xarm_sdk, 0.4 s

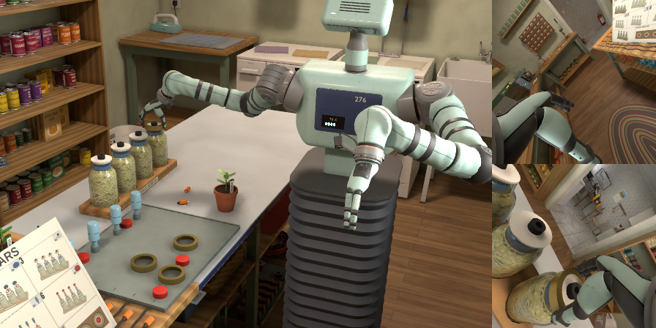R -151 -760 185, -17 -1 -98, 14 -99 -1, 66, tips 12 0 105, 18 79 106, 3 80 106. L 554 109 323, 0 0 -100, -100 0 0, 81, tips 13 10 103, 18 -89 104, 3 -90 105. Base. Camera 1678 261 901, -87 -31 -39, -34 94 2
right.set_servo_cartesian([-151.0, -760.3, 184.9, -179.3, 10.0, 8.4])
right.set_gripper_position(701)
right.move_thumb(11.9, 0.3, 104.7)
right.move_index(18.0, 78.8, 105.6)
right.move_middle(3.5, 80.0, 105.5)
left.set_servo_cartesian([553.6, 108.8, 322.9, -180.0, 0.1, -90.0])
left.set_gripper_position(850)
left.move_thumb(12.7, 10.3, 103.3)
left.move_index(17.8, -89.0, 104.3)
left.move_middle(3.5, -89.5, 105.3)
base.move(0.0, 0.0, 0.0)

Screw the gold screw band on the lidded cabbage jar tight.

right.set_servo_cartesian([-152.2, -763.7, 184.6, -179.1, 10.3, -38.8])
right.set_gripper_position(545)
right.move_thumb(13.5, 16.5, 105.4)
right.move_index(17.4, 68.4, 106.3)
right.move_middle(4.5, 73.0, 105.5)
left.set_servo_cartesian([553.8, 109.0, 322.8, -180.1, 0.1, -90.0])
base.move(0.1, 0.1, 0.0)
